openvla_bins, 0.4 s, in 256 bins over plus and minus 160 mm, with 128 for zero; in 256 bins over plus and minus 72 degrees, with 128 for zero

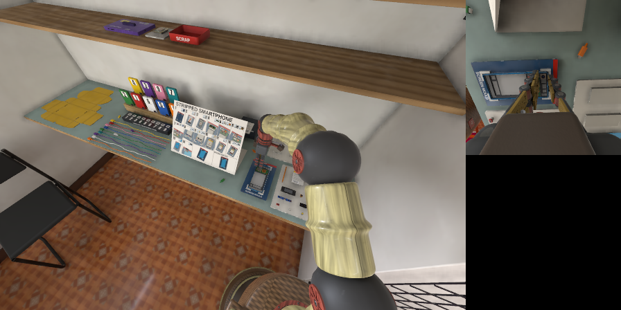R 145 39 933, -1 61 80, 38 -73 56, 20. Camera 1613, 0 -61 -79

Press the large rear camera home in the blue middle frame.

128 128 128 129 128 128 0
